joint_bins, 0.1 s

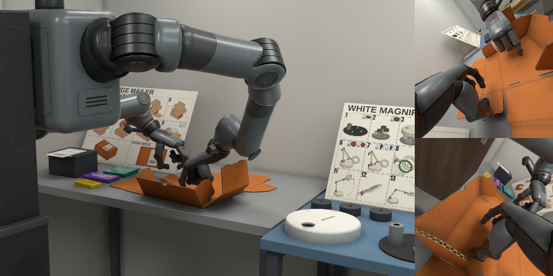R joints 74 45 -111 78 -28 30 90, 508 -28 19, -1 1 -100, -2 100 1, 41, tips 19 7 124, 27 84 125, 6 44 73, -13 40 66. L joints 26 28 -20 83 70 -67 -52, 607 146 42, 6 -15 -99, -36 92 -16, 14, tips 21 -27 106, 26 -70 109, 6 -44 75, -13 -40 67. Torso joints 750. Base. Camera -764 -1061 494, 77 61 -19, 62 -79 1

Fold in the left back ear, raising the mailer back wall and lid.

128 128 128 128 128 128 128 126 128 128 128 128 128 128 128 128 128 128 128 128 128 128 129 122 131 129 121 34 125 131 129 128 128 128 128 128 128 128 128 128 128 128 128 128
